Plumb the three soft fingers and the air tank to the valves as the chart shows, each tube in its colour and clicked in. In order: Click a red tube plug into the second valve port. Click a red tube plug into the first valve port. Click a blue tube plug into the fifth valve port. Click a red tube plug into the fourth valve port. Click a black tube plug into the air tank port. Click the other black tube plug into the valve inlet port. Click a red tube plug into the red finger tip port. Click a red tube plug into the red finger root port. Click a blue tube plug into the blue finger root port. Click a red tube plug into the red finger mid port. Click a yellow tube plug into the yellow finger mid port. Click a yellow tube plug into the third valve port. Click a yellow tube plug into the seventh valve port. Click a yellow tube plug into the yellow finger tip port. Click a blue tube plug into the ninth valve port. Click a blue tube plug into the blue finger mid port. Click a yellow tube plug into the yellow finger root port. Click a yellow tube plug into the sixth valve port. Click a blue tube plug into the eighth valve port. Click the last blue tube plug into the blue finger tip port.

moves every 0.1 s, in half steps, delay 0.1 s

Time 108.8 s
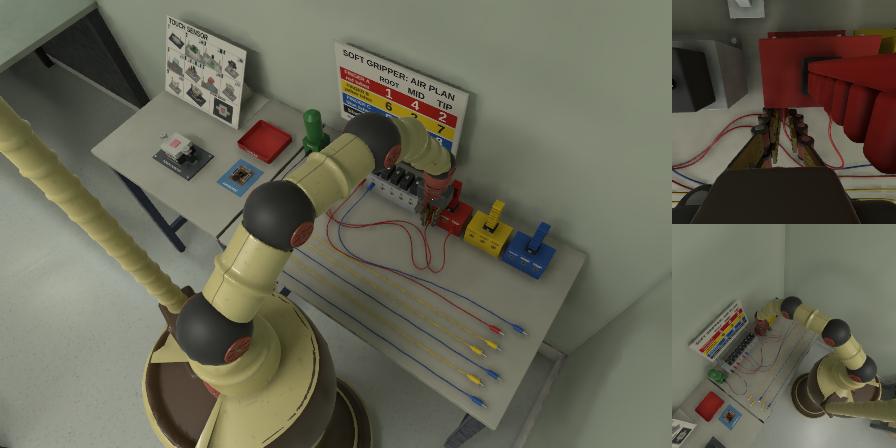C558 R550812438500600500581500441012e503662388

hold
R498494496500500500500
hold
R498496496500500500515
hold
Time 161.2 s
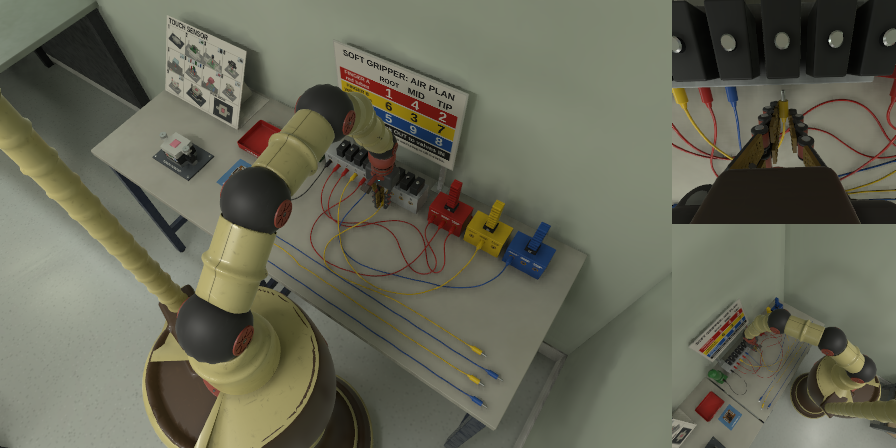C558 R514812456501600500581499441012e483657402

hold
hold
R500498500
hold
hold
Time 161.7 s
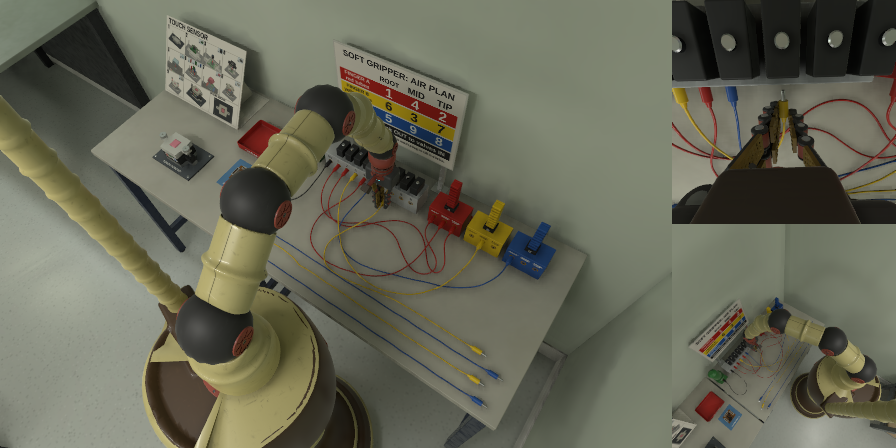C558 R514812457501600500581499441012e483657402

hold
R504494501
R508494506502502501500
R510494510
R508496509
R508496509
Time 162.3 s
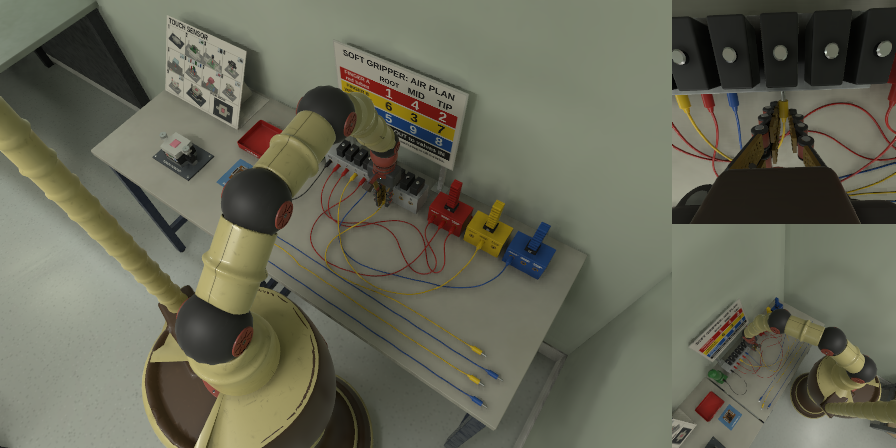C558 R516812458500600500580500440012e484658402

R508496509
R512494514
R513492516
R515492517
R515492517
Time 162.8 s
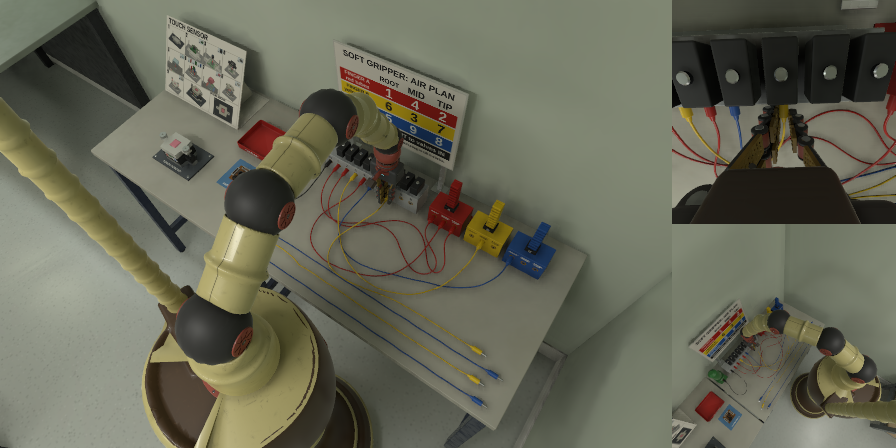C558 R518812461499600499580500440012e484661403

R515492517
hold
R505492504
R501494498
hold
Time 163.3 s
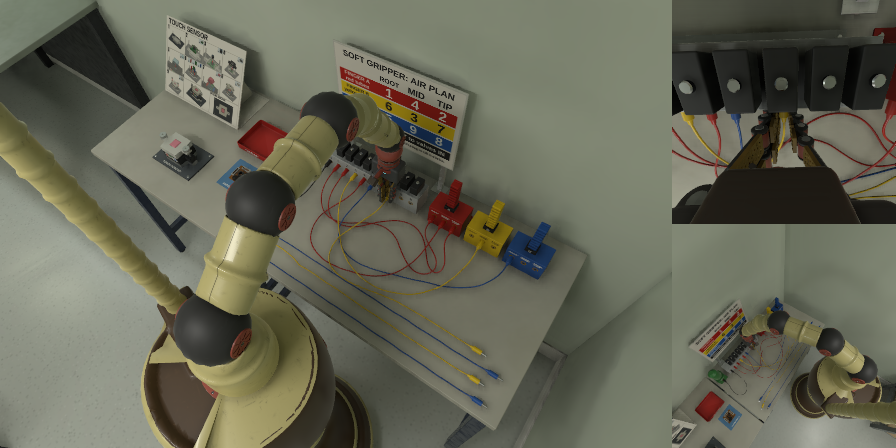C558 R519812462499600499580500441012e485662404

R501494498
hold
hold
R498496496500500500500
hold
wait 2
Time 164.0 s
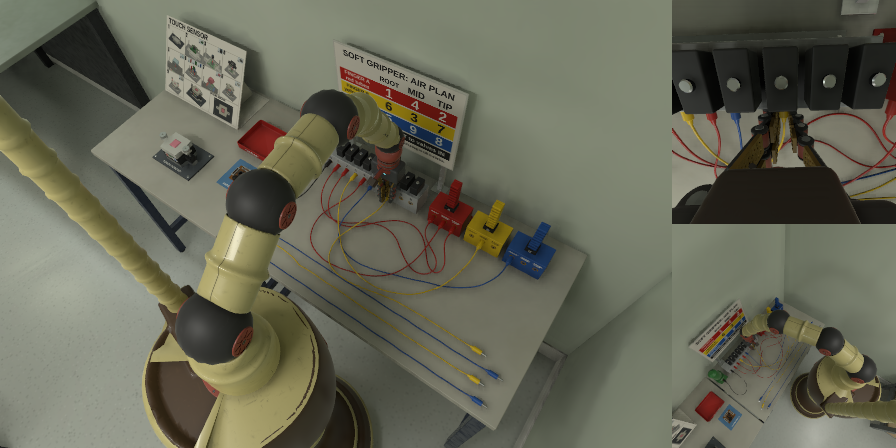C558 R519812462499600500580500441012e485661403

R498496496500500500515
hold
hold
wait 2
R500494497
hold
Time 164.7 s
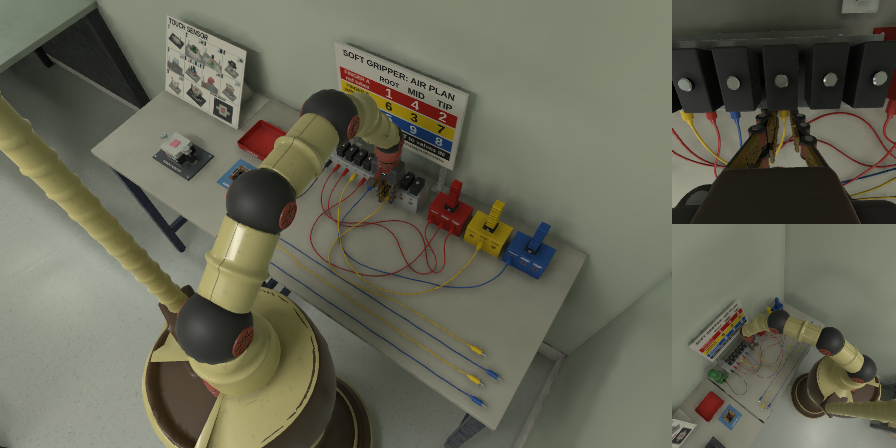C558 R518812462499600500581500441021e485661403

hold
R500492497
R500478497501502498500
R500462487501504498500
R500452464501508498500
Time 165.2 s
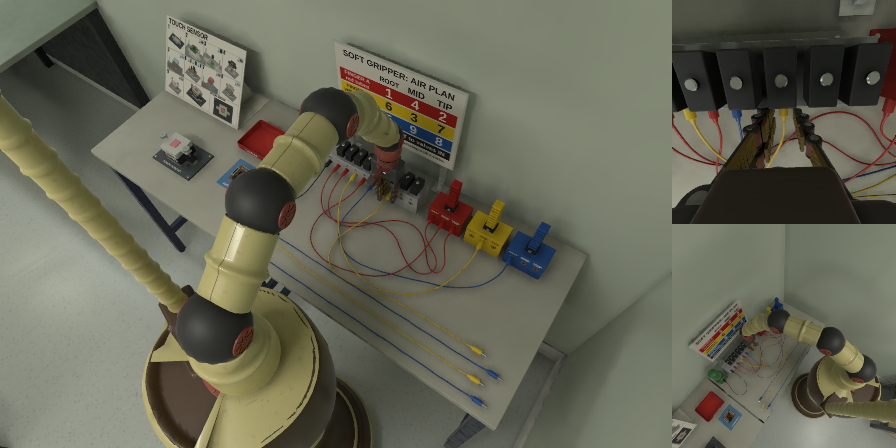C558 R519809461500600500580500440027e484657402

R506454434500514500500
R520468404500526500500
R535486382500536500500
R546496374500544500500
R555500375499548502500
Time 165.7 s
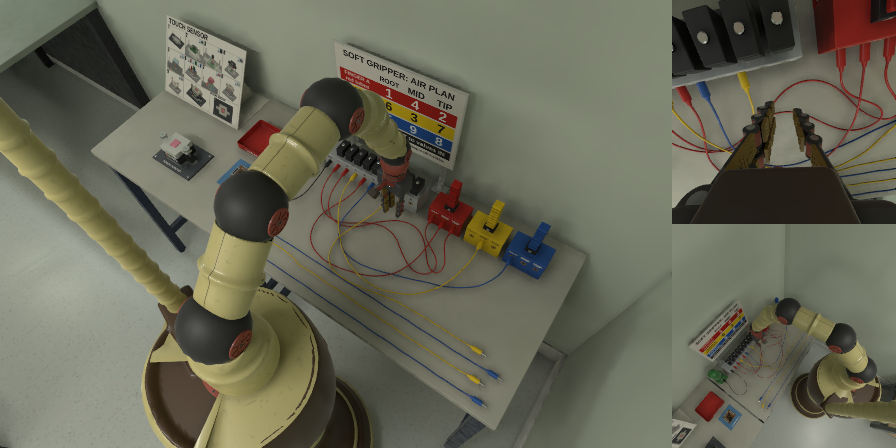C558 R523803440501600501566500425027e488646393

R558502378499552502500
R558504378497552500500
R560502376498552499500
R558502375498550499500
R558502375498550499500
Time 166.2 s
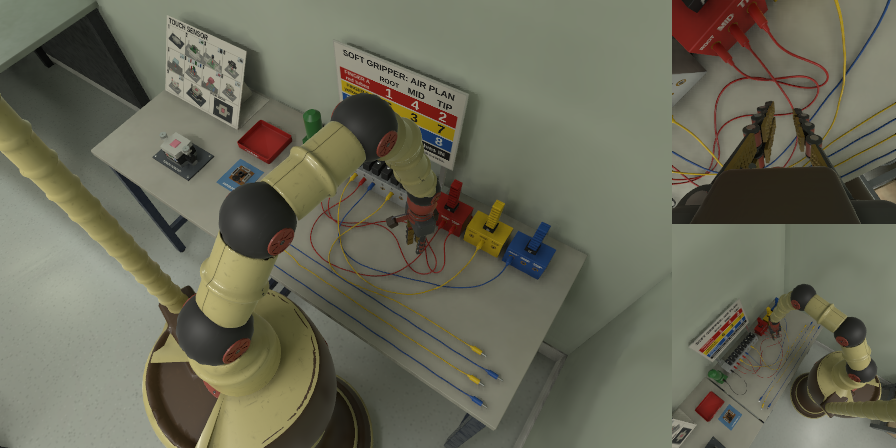C558 R538804409500600501525501403027e500641378

R559502381498550499500
R557502382498550499500
R557502382498550499500
R557502382498548499500
R556502384497548500500
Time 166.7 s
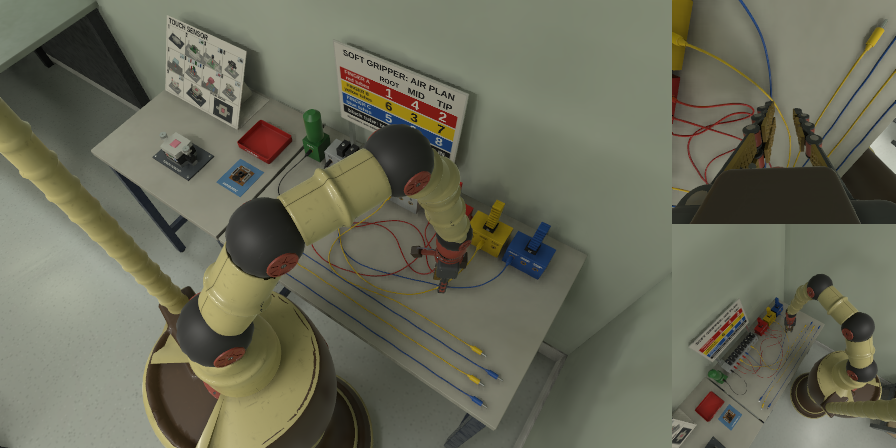C558 R552805378501600500481501402027e512640359

R554504387497546500500
R551506393498544499500
R546510404498538499500
R539514416498530499500
R531516432498522499500
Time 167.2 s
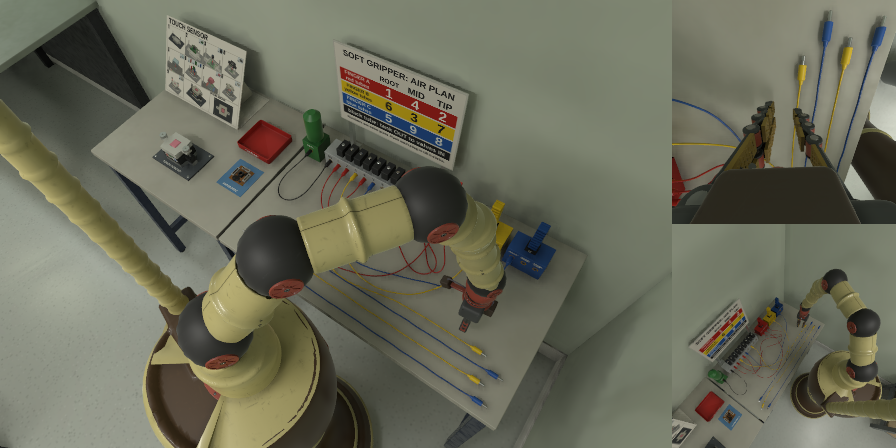C558 R565807351500600500446500416027e521642341

R521514451498514499500
R514508470498510499500
R508502483
R501498493498502499500
R497498498
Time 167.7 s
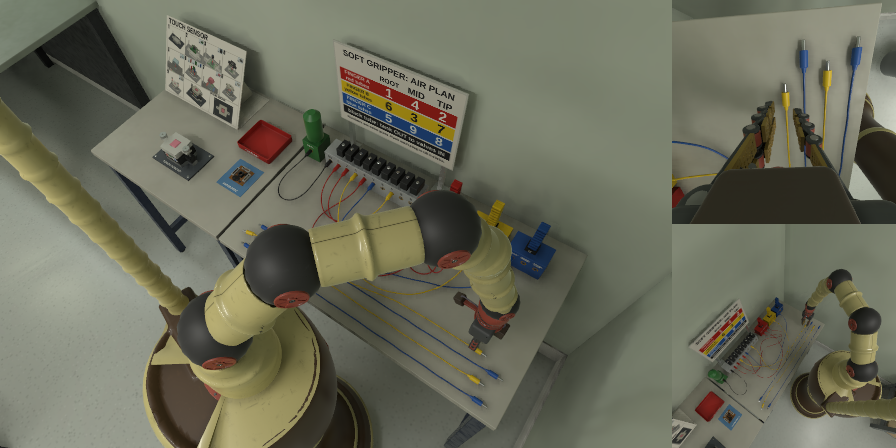C558 R569811341500600500437500422027e525646333

hold
hold
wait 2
R496496502
hold
hold
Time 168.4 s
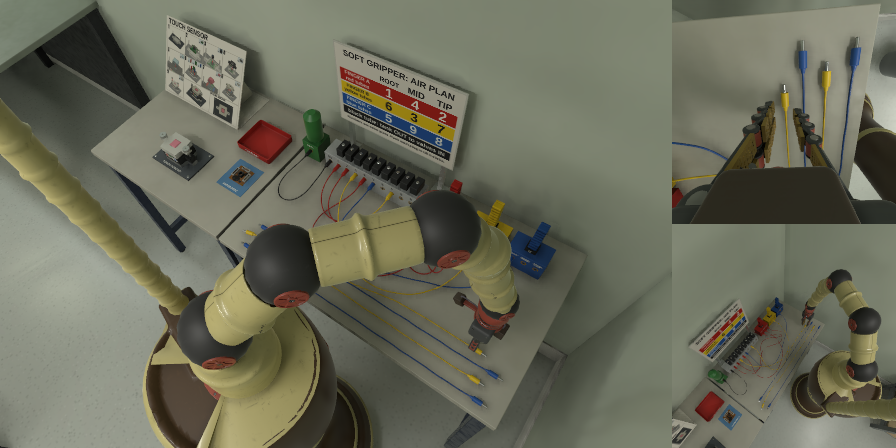C558 R569811341500600499437500422027e525646333

hold
R498512499500498500500
R497528498
R495542496500498500500
R498542499501498498500
R496536499
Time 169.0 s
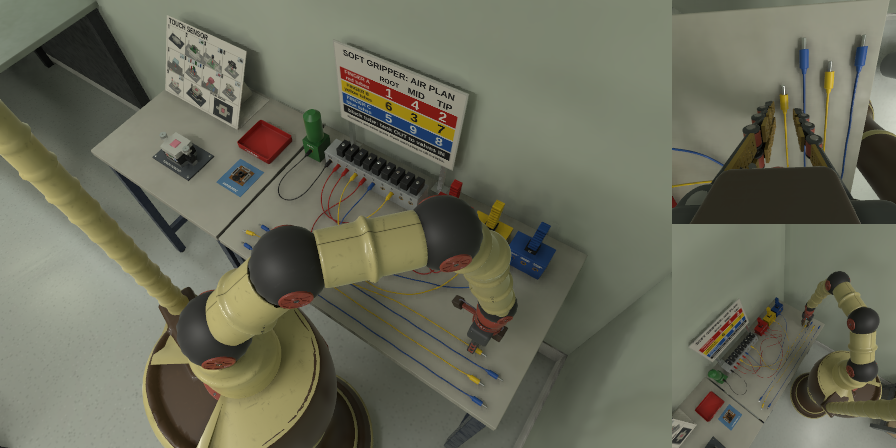C558 R569816341500600499438499421027e527650333

R497522500
R497508500
hold
hold
R497498500500500500473
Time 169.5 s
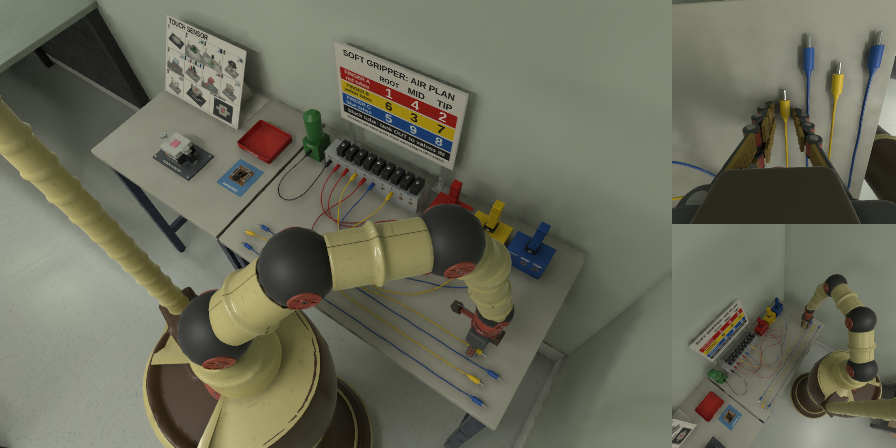C558 R569822341500600500439500421027e529655333

R497498500
hold
hold
hold
hold
hold
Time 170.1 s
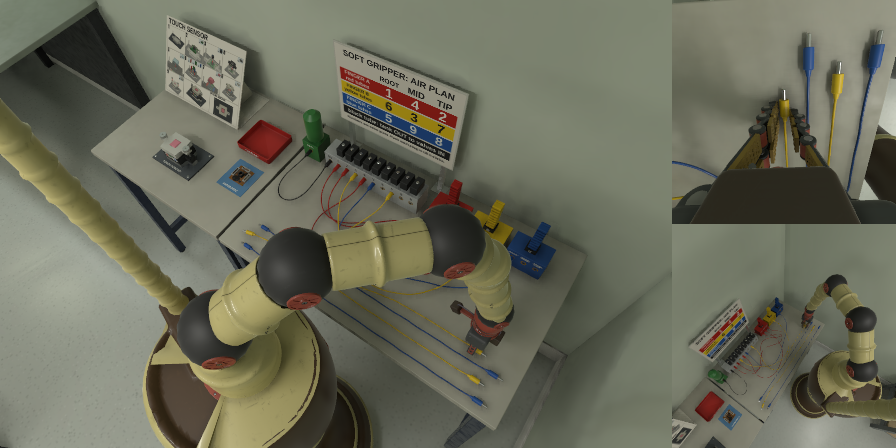C558 R569822341500600500439500421013e529656333

hold
hold
hold
hold
hold
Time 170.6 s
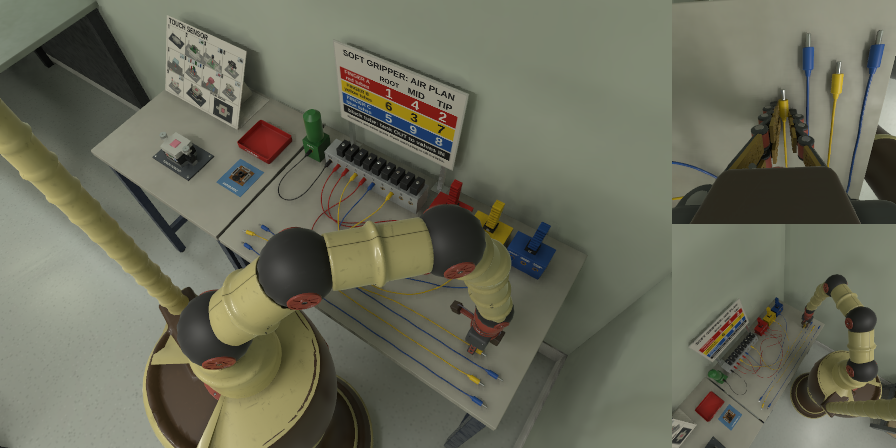C558 R569822341500600500439500421012e529656333

R497480500
R498464503500498500500
R500442516500490500500
R504432534500480500500
R510438561500462500500
R513458584499444502500
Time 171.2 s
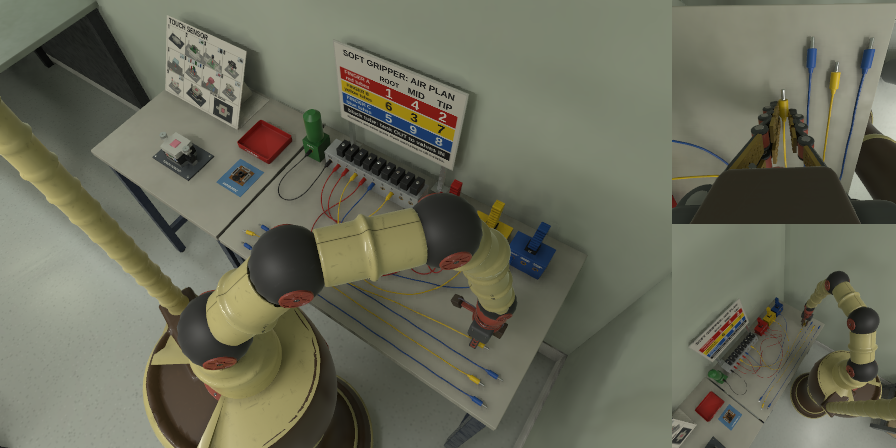C558 R570813344501600500444500417012e526647335

R515476594499432502500
R517484592500426500500
R516488586503422500500
R512488581503420500500
R512490578501420498500
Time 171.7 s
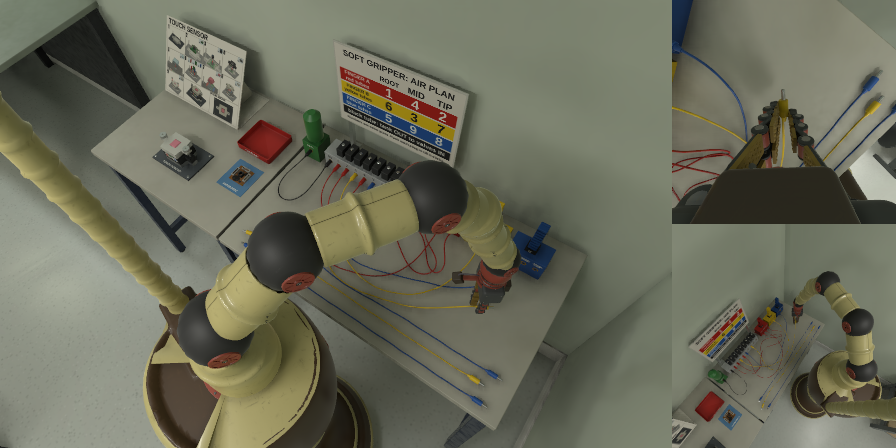C558 R574806366500600499500499400012e523646347

R515488581501422498500
R514492580500424500500
R515494578500426500500
R517502572500438500500
R522508566503452500500
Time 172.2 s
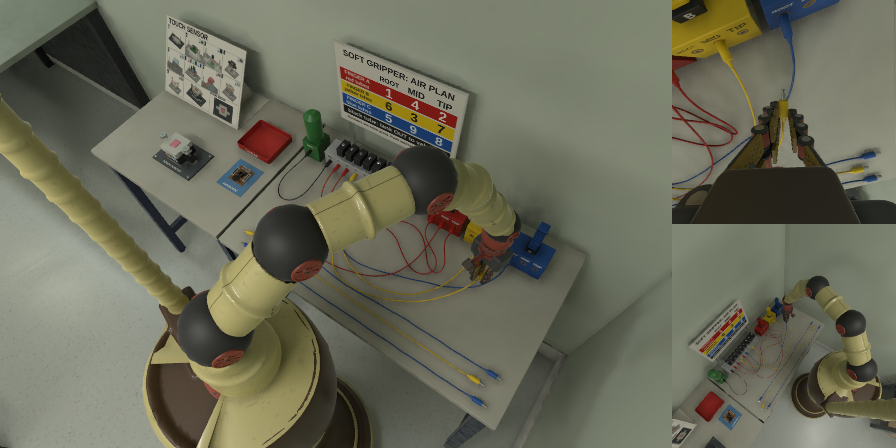C558 R579805387500600499564499423012e522651359

R525520555503472500500
R527528547501488498500
R521526532501496498500
R514514518
R506504505
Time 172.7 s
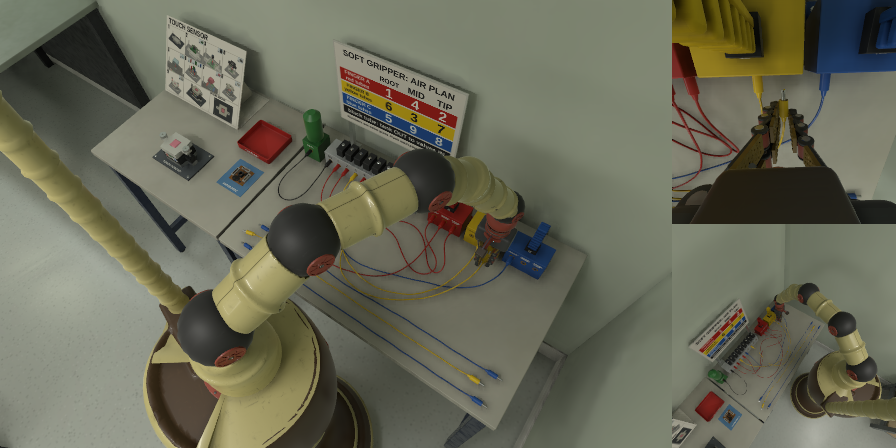C558 R585811401500600499581500441012e523663366

hold
hold
hold
R498496499
hold
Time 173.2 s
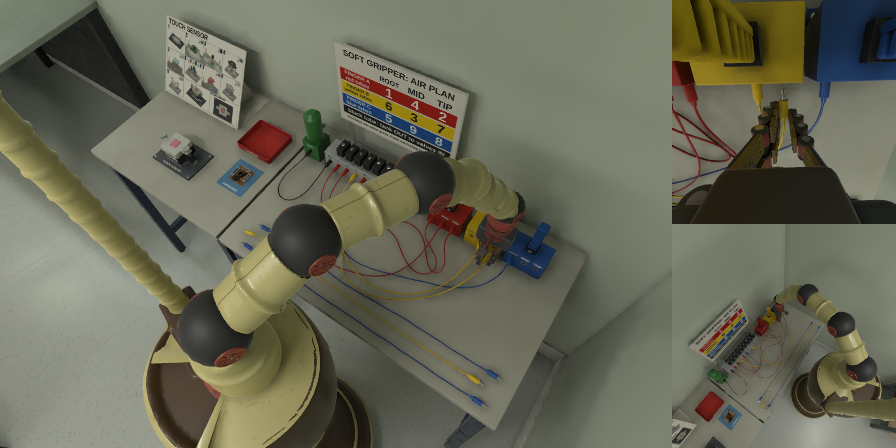C558 R586812402500600500581500441012e524664366

hold
R500496497
hold
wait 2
R502496504
R504496508500502500500
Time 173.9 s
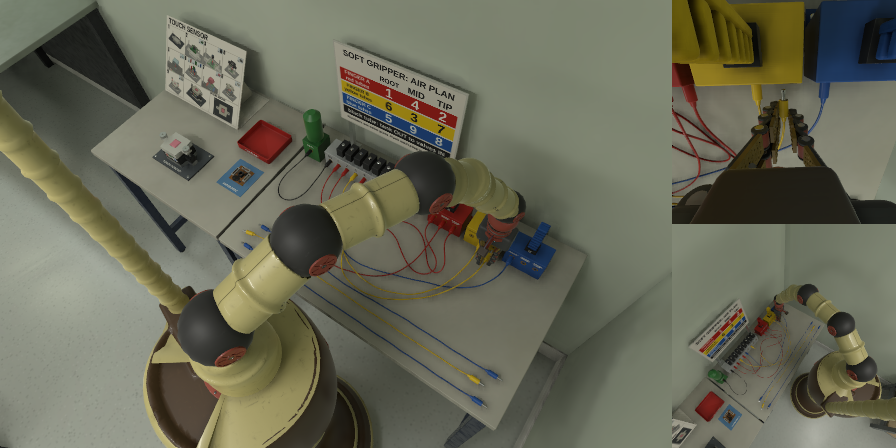C558 R586812402500600500581500441012e524664366

R507496511
R507498511
R509496512
R509496512
R510494513
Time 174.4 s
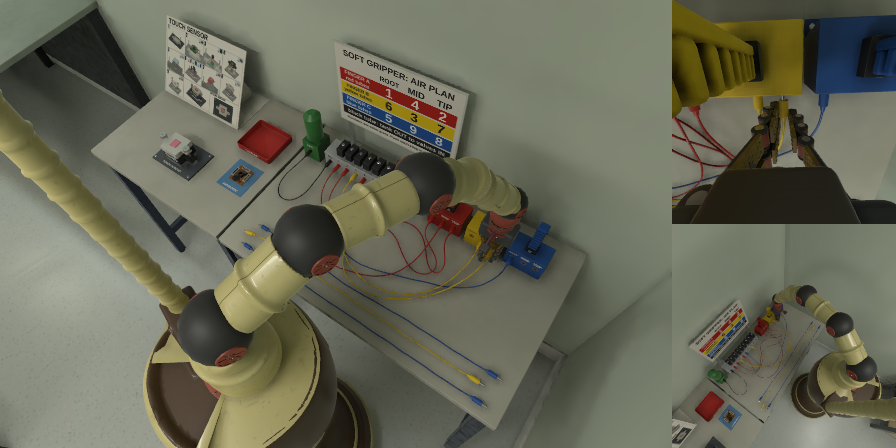C558 R588812405500600500580500440012e524667367

R512494514
R513492516
R515492517
R515492517
R510492510
